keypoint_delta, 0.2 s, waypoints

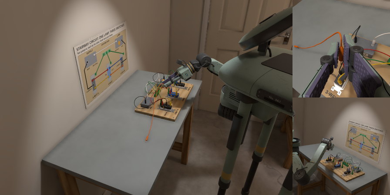R 100 637 1140, -85 50 -18, -13 14 98, 7. Base. Camera 823, -1 54 84, 100 2 0

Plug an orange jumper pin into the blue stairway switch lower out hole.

R558532567487493539494488526 B500500500
